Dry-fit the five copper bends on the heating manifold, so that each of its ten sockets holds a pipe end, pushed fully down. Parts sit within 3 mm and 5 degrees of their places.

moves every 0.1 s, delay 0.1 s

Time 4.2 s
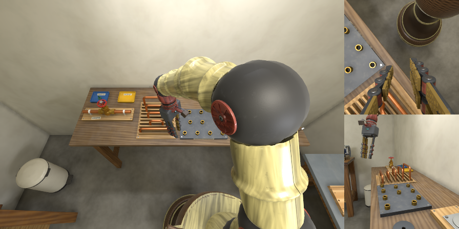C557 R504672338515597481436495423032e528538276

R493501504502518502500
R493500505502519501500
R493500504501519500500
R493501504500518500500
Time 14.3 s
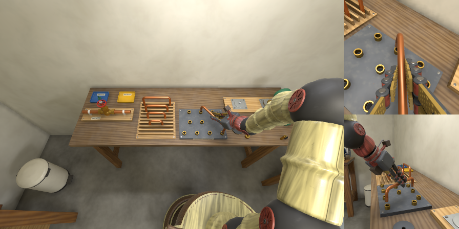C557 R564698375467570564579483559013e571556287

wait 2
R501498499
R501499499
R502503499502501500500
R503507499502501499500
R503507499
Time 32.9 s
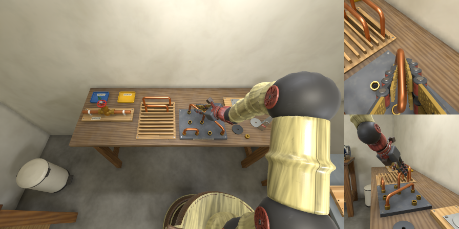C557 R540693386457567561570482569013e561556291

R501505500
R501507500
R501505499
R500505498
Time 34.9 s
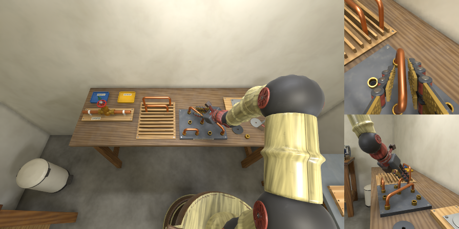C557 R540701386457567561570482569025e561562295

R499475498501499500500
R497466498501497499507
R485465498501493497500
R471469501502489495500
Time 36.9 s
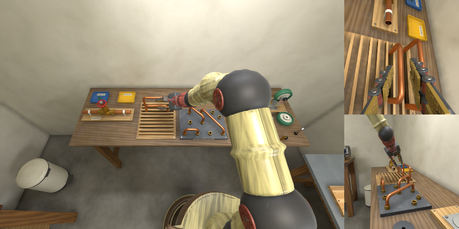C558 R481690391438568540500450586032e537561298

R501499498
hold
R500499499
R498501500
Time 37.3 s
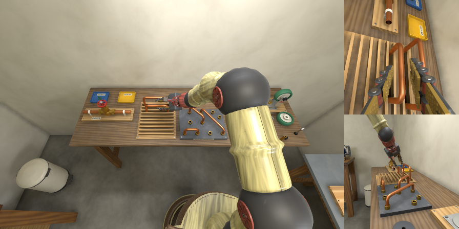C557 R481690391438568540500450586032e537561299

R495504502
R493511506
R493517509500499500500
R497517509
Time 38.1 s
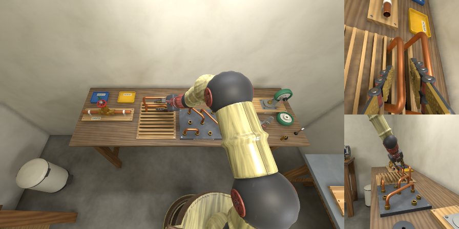C558 R478701397438568539500450587032e535569306

hold
R501498498
R501499498500500500468
hold
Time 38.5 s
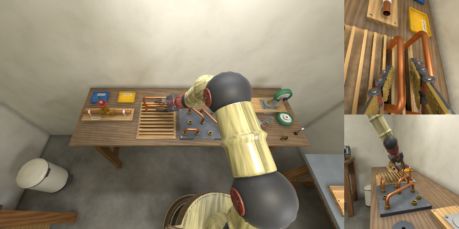C557 R478701397438568539500450587032e535570307

hold
hold
hold
hold
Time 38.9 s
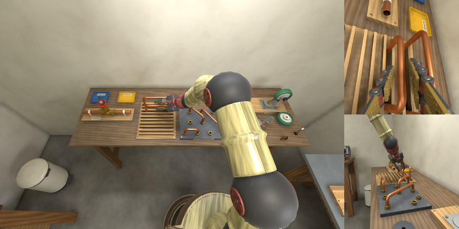C558 R478702397438568539500450587026e535571307

hold
hold
hold
hold
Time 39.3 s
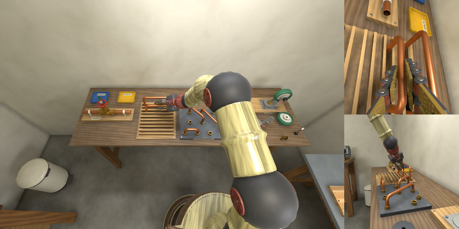C558 R478702397438568539500450587014e535571307

hold
hold
R501494499
R501489499
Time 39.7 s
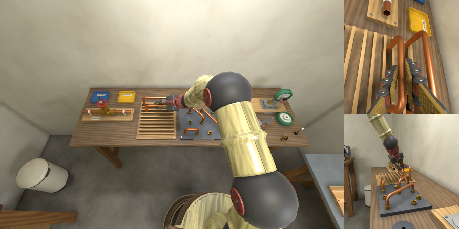C558 R478701397438568539500450587013e535571307

R501478499
R500466498
R506457497500498500500
R516455494500495500500
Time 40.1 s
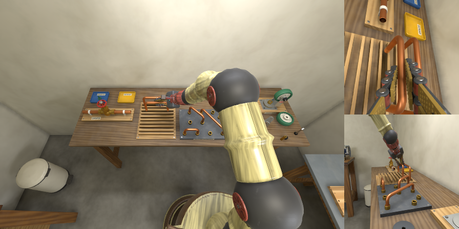C558 R478691397438568539500450587013e535565303

R530462492500491501500
R542473490499488501500
R550483488499486500500
R553488487500484500500
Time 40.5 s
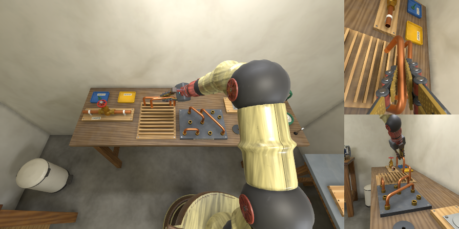C557 R492677394433568530488450586013e544556299

R553491485500483500500
R554493485500483500500
R554495485500484500500
R554497486499484500500
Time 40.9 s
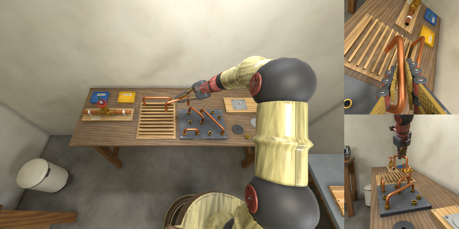C557 R514674388428568513468449580013e556556300

R554497486499483500500
R555498486500483500500
R555499485500484500500
R555500485500484500500
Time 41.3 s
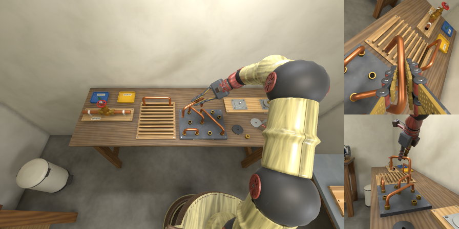C558 R537673383427568496450450570013e567560304

R554502485500483500500
R554503486500483500500
R552509487500485500500
R549517487500487500500
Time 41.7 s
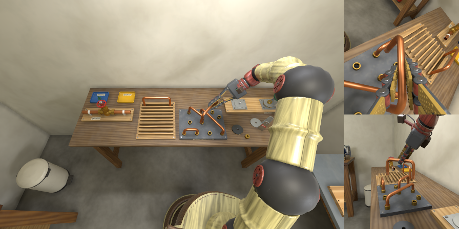C558 R562675377430568477433449555013e580570310

R536525489500491500500
R518532494500494500500
R504530496
R499522498
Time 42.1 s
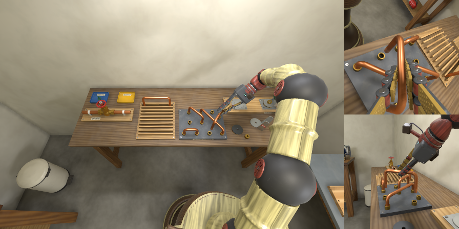C558 R572686374432567470428449548013e585578314

R499511498
R500504498
R500499499
hold
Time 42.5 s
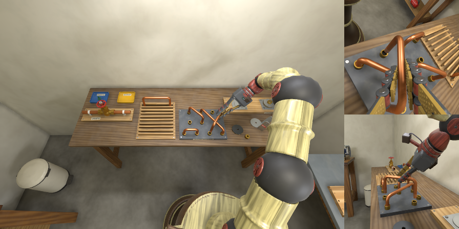C558 R572691374433568471428450548013e586581315

hold
hold
R499504498
R499509496500499500500
R499509496
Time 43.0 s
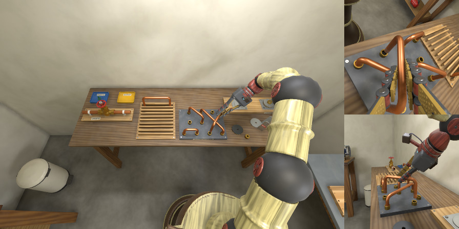C558 R571692374433568471428450548013e586582316

R500506499501500500500
R500505499
R500506498
R500506499
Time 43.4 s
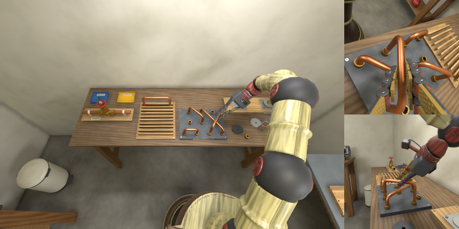C558 R571696374433568470428449547013e586584316

R500506499
R500506499
R500505499
R500503499
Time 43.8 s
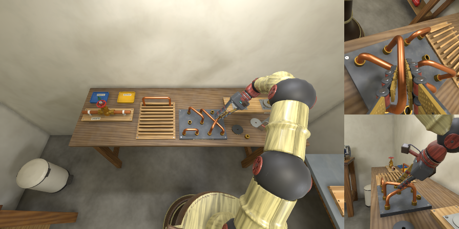C558 R571700374433568470428449547013e586586317

hold
hold
R500501499500500500518
hold
hold
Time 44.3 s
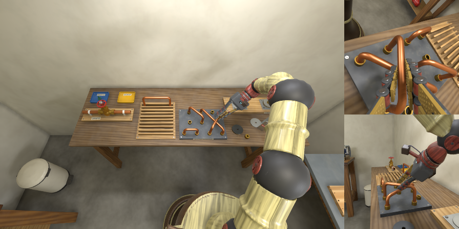C557 R571700374433568470428449547013e587587319

hold
hold
R500499498
hold
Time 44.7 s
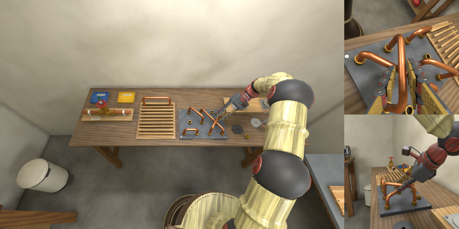C558 R571701374433568470428449547029e587587318

hold
R501495497
R503491497
R504481496
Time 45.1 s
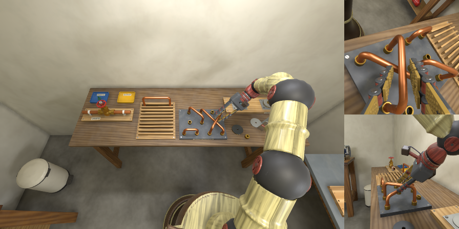C558 R571700374433568470428449547031e587587318

R504469496500501500500
R493465500500503500500
R473471506500507500500
R456481512499510500500
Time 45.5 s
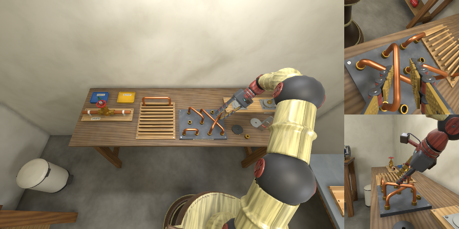C558 R571690373432568472429449549031e585579314

R450488515499514500500
R449493516499516500500
R450494516500517501500
R450495515500517501500
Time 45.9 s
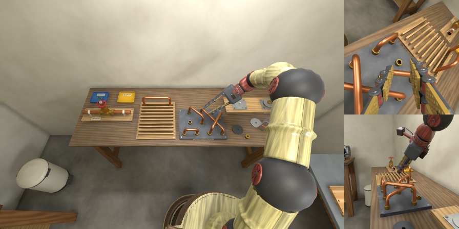C558 R551684379428568484439450562031e576571311

R450496515500518501500
R450496516500518501500
R450497515500518501500
R450497515500517501500
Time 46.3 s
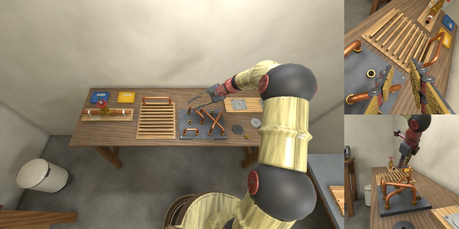C558 R527683388426567505460450577031e563564307

R450498515500517501500
R451498516501518501500
R451498516501518501500
R451498515500517501500
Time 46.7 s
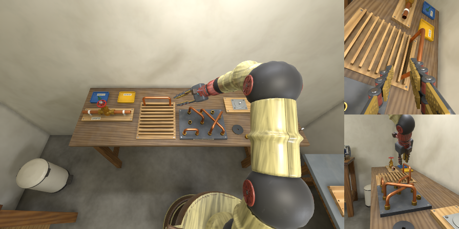C558 R505682395429566523481450585031e551561304

R450498515500515500500
R453499514501512500500
R458500512501508501500
R470503509
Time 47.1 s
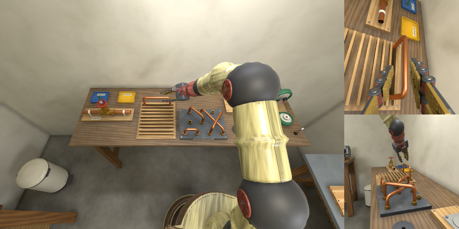C557 R487682401434566536497450587031e542561303

R486507506
R497507502
hold
R501498499500501500500
